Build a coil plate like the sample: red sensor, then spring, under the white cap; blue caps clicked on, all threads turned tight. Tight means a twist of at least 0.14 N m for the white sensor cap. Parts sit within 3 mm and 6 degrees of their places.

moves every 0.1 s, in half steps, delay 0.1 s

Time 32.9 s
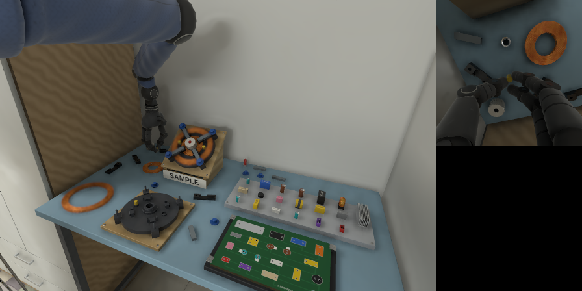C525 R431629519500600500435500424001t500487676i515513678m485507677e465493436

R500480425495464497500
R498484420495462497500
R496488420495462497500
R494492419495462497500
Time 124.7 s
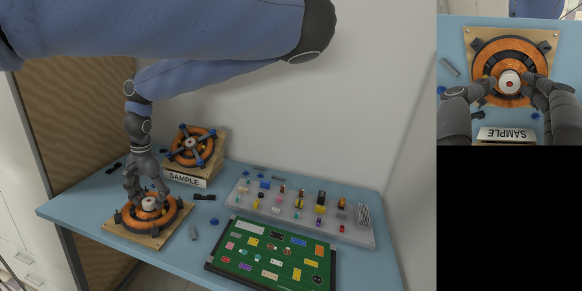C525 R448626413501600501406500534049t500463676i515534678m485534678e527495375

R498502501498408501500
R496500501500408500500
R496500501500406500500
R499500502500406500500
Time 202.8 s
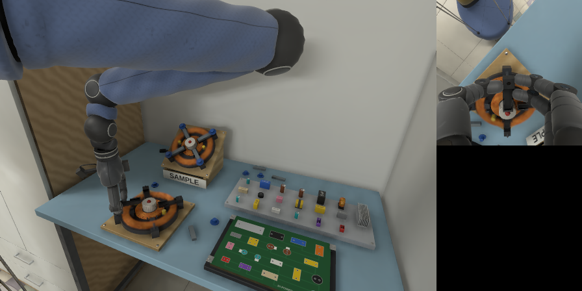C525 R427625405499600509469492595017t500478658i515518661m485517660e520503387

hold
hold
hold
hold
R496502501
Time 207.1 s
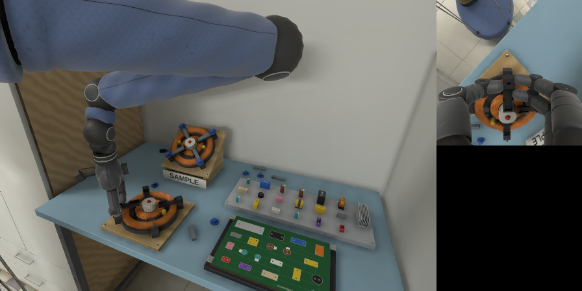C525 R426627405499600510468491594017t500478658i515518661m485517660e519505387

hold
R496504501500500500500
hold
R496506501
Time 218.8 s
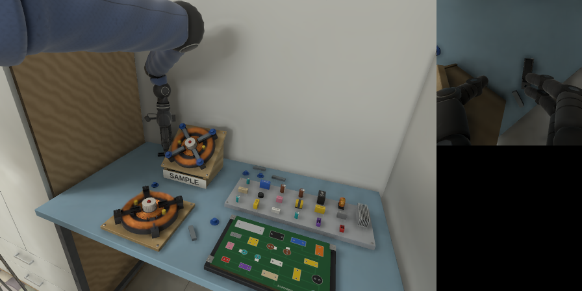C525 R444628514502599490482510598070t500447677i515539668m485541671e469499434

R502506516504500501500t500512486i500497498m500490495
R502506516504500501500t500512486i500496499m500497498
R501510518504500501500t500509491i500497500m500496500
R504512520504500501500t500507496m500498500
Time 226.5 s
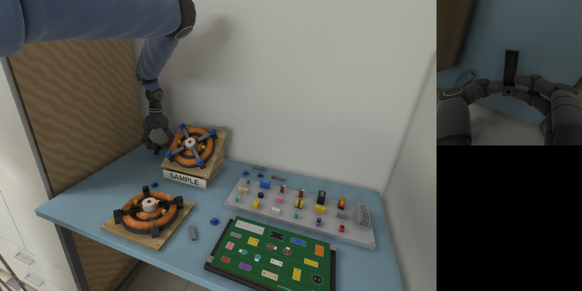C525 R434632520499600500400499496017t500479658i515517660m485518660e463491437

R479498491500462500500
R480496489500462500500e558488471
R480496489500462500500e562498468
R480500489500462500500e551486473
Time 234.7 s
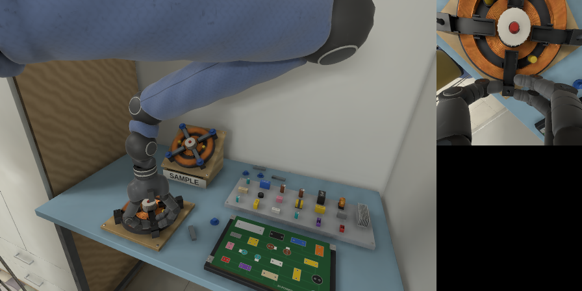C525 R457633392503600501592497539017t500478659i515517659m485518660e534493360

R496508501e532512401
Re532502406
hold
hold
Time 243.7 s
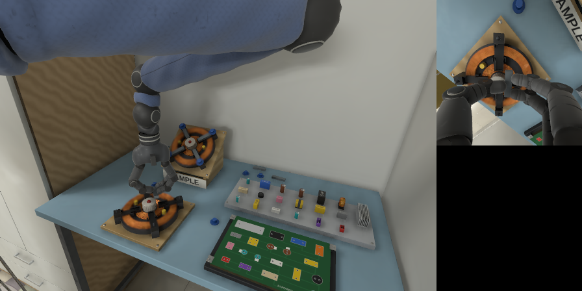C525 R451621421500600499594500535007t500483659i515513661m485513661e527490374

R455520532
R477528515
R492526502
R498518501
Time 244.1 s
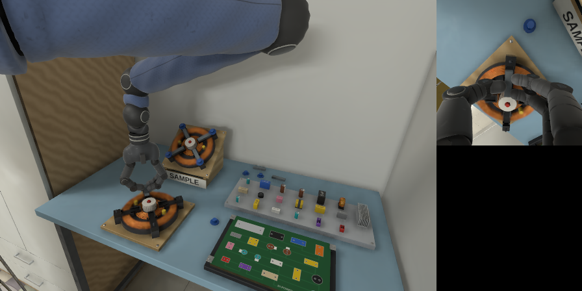C525 R443625427500600499593500536007t500483659i515513661m485513661e520493386

hold
hold
hold
hold
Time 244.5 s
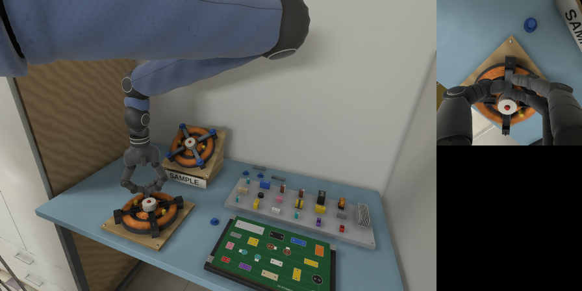C525 R443627427500600499593500536007t500483659i515513661m485513661e520495387

hold
R498502501
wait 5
R498502501
hold
hold
R498500501
hold
hold
R498504501
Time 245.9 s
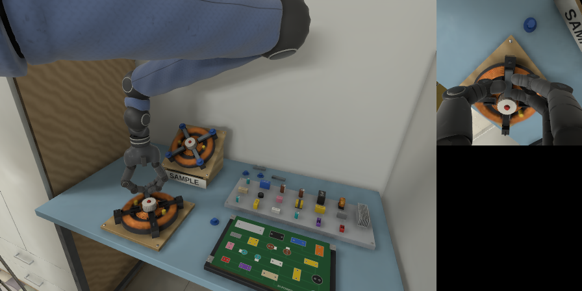C525 R443627427500600499593500536007t500483659i515513661m485513661e520495386

R498506501
R498508501
R498510501
R497510503
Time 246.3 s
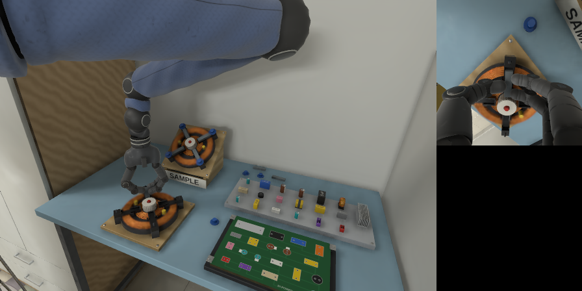C525 R443628427500600499593500536007t500483659i515513661m485513661e520495386

R495506505
R495506505
R497508503
R496508501
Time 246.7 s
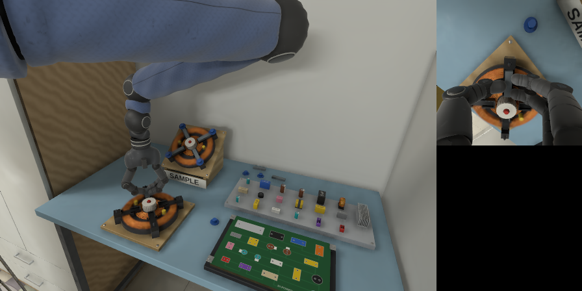C525 R443629428500600499593500536007t500483659i515513661m485513661e520497387

R498506501
R498504501
hold
R496502501
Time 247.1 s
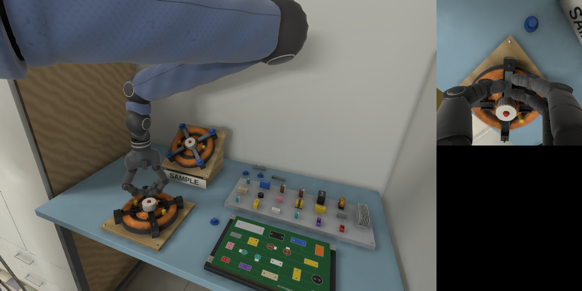C525 R443630428500600499593500536007t500483659i515513661m485513661e520497387

hold
Rt500504498m500496497
Rt500501499i500499499m500499499
Rt500499500i500501500m500501500
Rt500498500i500503500m500503500
Rt500496500i500504500m500504500
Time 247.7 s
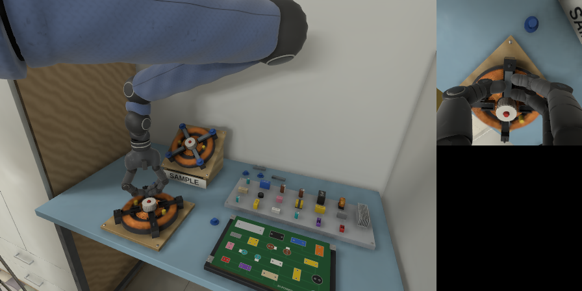C525 R443631428500600499593500536007t500483659i515512661m485513660e520498387

Rt500495500i500508500m500508500
Rm500506500
hold
hold
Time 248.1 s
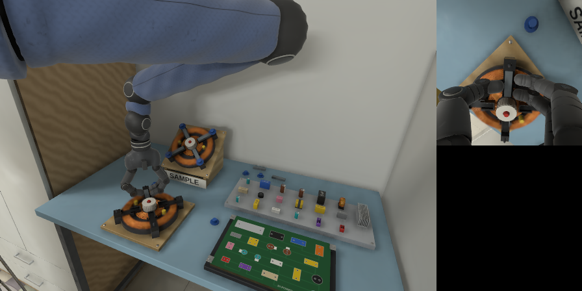C525 R443630428500600499593500536019t500478659i515519661m485519660e520498387

hold
hold
R498494501
R498486501
R496478501
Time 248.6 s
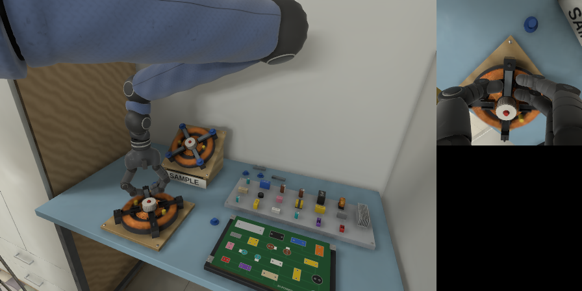C525 R443629428500600500593500536021t500477659i515521661m485521660e520497387

R496474501
R498478501t500501500
R498488501
R498496501
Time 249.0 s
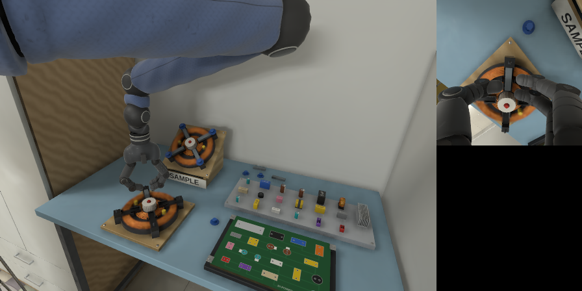C525 R443624428500600500593500536021t500478659i515521661m485521660e520494386

hold
hold
R496502507500504500500t500496500i500503500m500504500
R496502514500512500500t500487501i500512500m500512500
R494502524500522500500t500484505i500520510m500520510
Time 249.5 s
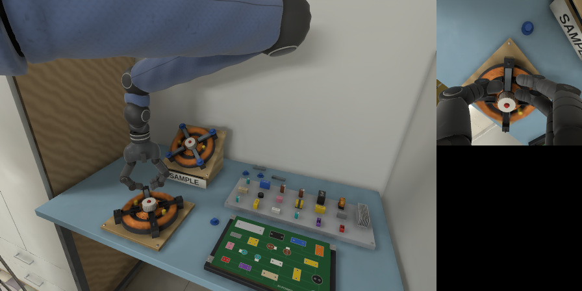C525 R443624429500600500594500534024t500476659i515523661m485522660e520493386

R493502533498532501500t500481514i500523517m500523517e531504450
R490504538498536501500t500481516i500515514m500516514e531506454
R489504541500538500500i500508507m500508507e531508454
R487504541500540500500i500505502m500505502
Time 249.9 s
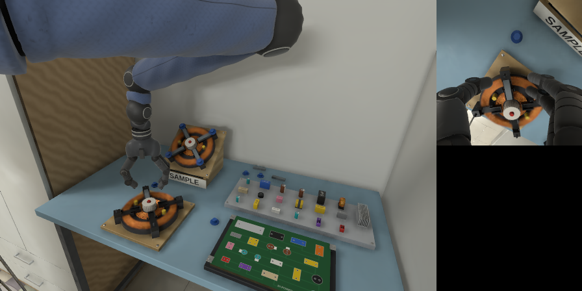C525 R442625436499600499599501511072t500453674i515547677m485547676e518494390

R485502544501540502500t500498501m500503501
R485504544501538502500m500502501
R487504541502538501500
R485504542502538499500
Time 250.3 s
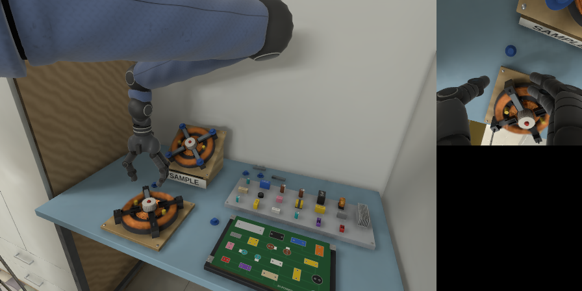C525 R439625445498600499598502481080t500449677i515550678m485550678e515497394

R483504542500538500500t500499500
R483504542501538502500
R487504541502540501500
R487504541502540499500
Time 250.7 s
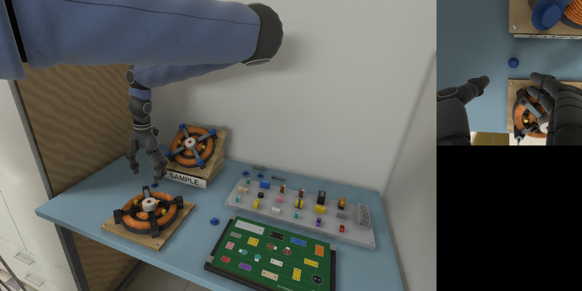C525 R436625454497600501589503454080t500448677i515551678m485550678e512500398

R486504539502538499500
R489504541502538501500e529506463
R489504543502538501500e529510463
R491504542502538499500e528514465
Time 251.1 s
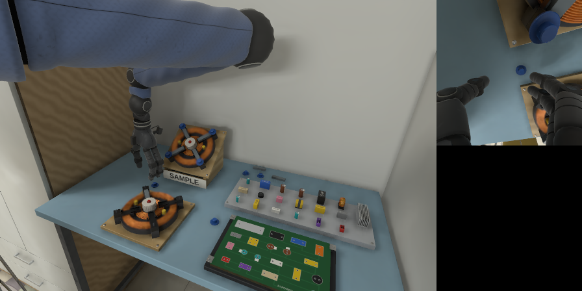C525 R434626463496600503571504430080t500448677i515551678m485550678e508503402

R493504540502540499500e531512462
R495504541502540501500
R495504541502538501500
R495506541502538499500
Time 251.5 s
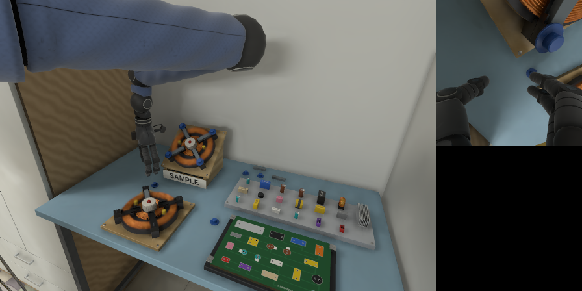C525 R433626472497600504547506412080t500448677i515551678m485550678e505505406

R497506542502538499500
R499504542502538499500
R501504541502538499500
R503504541502540499500
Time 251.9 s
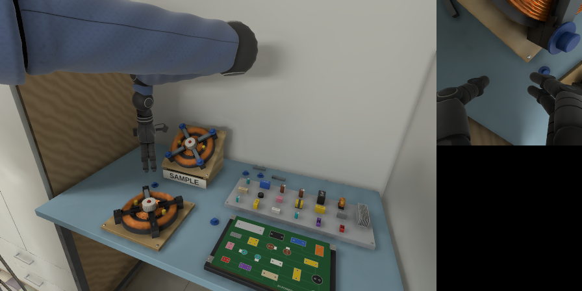C525 R433627481498600506520506402080t500448677i515551678m485550678e501508409

R507506538502540499500
R507506540502538499500
R508506541502538499500e526504474
R508506541503538497500e525480478
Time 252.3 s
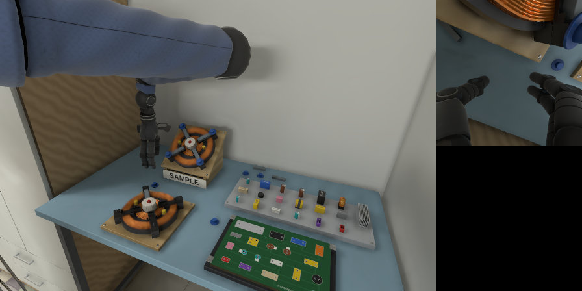C525 R435628489500600507491507401080t500448677i515551678m485550678e498511412

R510504541503540497500e524478481
R511504540502540499500e525494478
R513506540502538499500e526506476
R515506539501538498500
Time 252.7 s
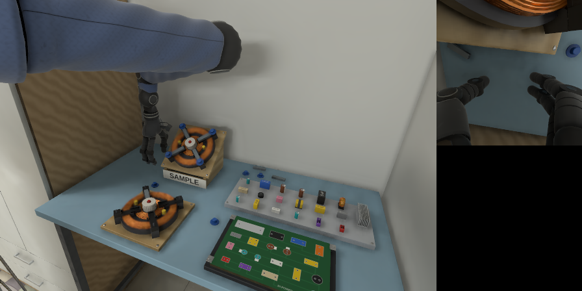C525 R438629498503600508462508408080t500448677i515551678m485550678e493509417

R515506539501538498500
R515508539501538498500
R514506542503540497500
R512506542503540497500e519488486
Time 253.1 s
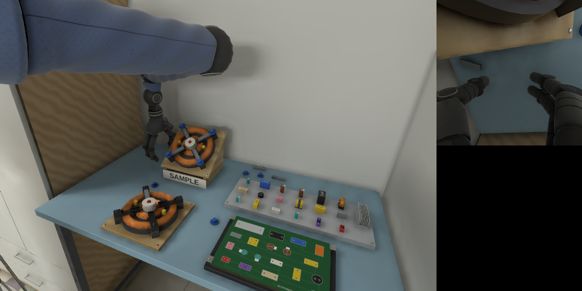C525 R442630507506600507437509423080t500448677i515551678m485550678e488511420

R513508540501538498500e514480492
R513506540501538498500e516494489
R513510540501538498500e515512487
R511512540501538498500e513516488
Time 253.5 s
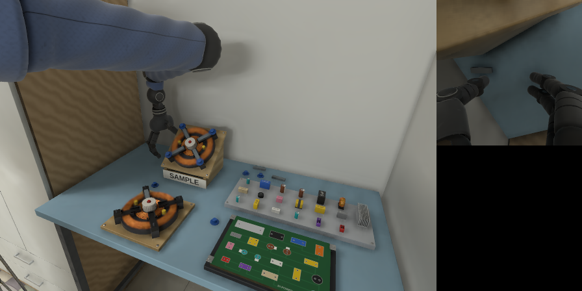C525 R445631515509599506417511445080t500448677i515551678m485550678e481510426

R511510540501538498500
R506512536501534498500
R502514530501526498500
R499516517501514498500
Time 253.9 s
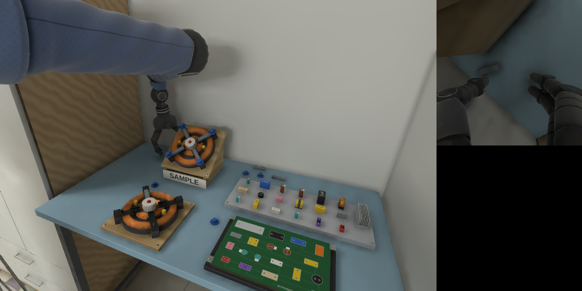C525 R447633523511599503406511469080t500448677i515551678m485550678e472514430

R500514506502506499500
R499510502
hold
hold
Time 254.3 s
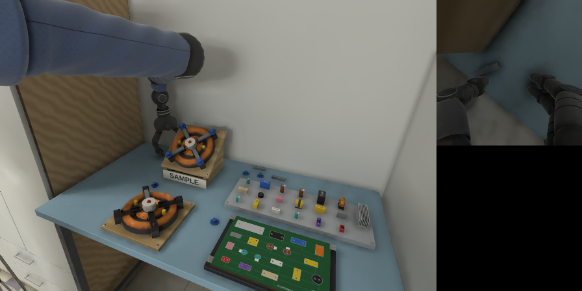C525 R448635525511599504404512473080t500448677i515551678m485550678e470516432

hold
Rt500484500i500484501m500484501
Rt500496503m500482500
Rt500498503i500479497m500479497
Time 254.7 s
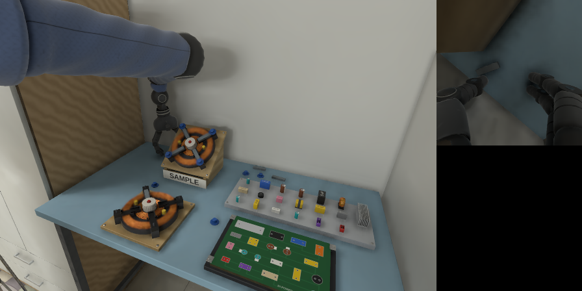C525 R447635525511599504404512473081t500441677i515544678m485543679e469516432

Rt500499503i500479495m500479495
Rt500495502i500479494m500479494
Rt500492501i500480493m500480493
Rt500491501i500481492m500481492
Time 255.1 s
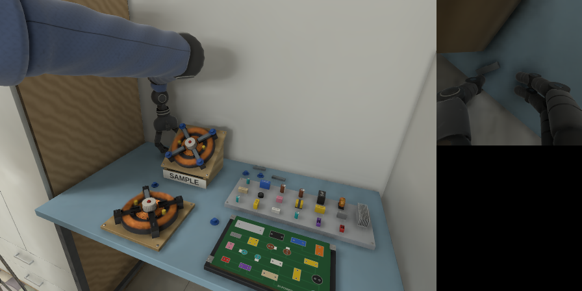C525 R448635525511599504404512473058t500437681i515519673m485518673e470516432

Rt500491500i500482491m500482491
Rt500491500i500482490m500482490
Rt500491499i500483489m500483489
Rt500491499i500484488m500486489
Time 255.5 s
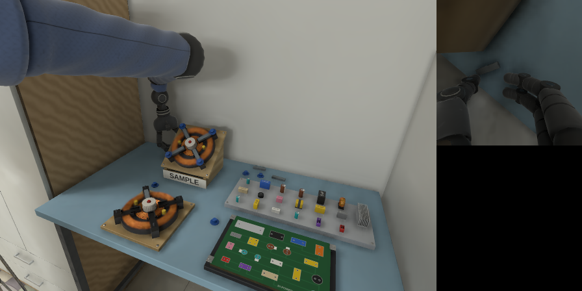C525 R447635525511599504404512473047t500426681i515496662m485495662e470516432

Rt500491498i500489489m500490490
Rt500491498m500494493
Rt500491498m500497496
Rt500493498m500499498
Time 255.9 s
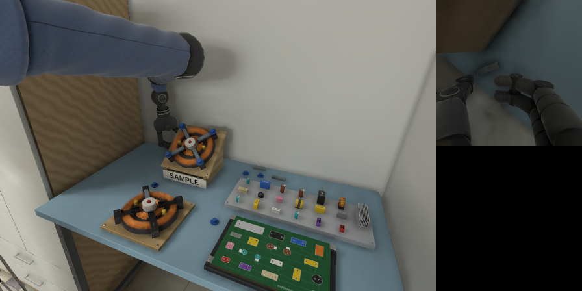C525 R447635525511599504404512473046t500415679i515483650m485483651e470516432

Rt500494498
Rt500497498
R500502500t500498499
R502508499
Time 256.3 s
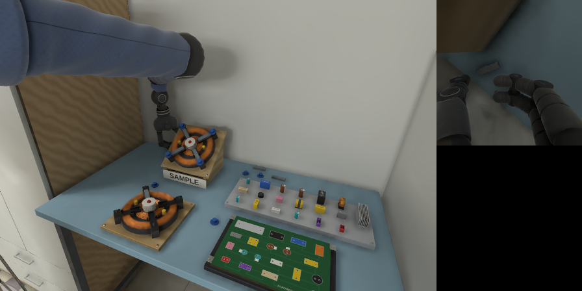C525 R447635525511599504404512473052t500408677i515483650m485482650e470516432

R506516500
R504524501
R500526500
R498524501
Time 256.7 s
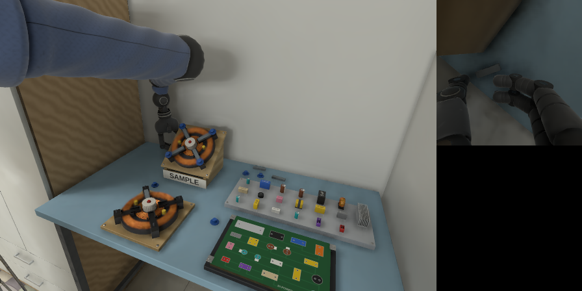C525 R449639525511599504404512473053t500408676i515483650m485482650e470518431

R498518501
R495510497
R492504494
R488502487t500501501
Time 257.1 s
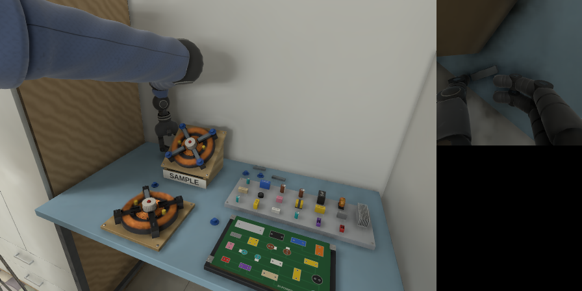C525 R448641524511599504404512473053t500407676i515483650m485482650e469520431

R484502480
R482502472t500501500
R479502469
R477502469t500501500
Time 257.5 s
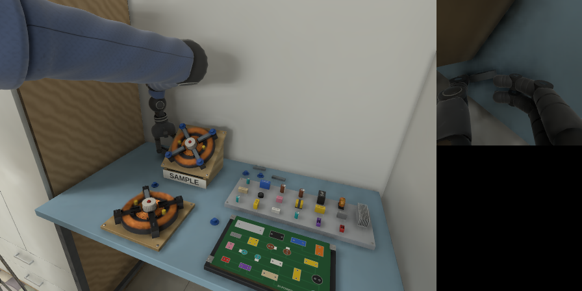C525 R445641519512599504404512473053t500408677i515483650m485482650e472520429

R474502476
R482502487
hold
hold
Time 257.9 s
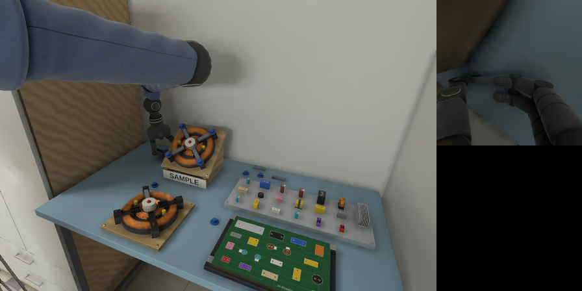C525 R441641515512599504404512473052t500408677i515483650m485482650e475521428

hold
hold
R493502496
R485502492t500501500e548490472
R479504485e545478477
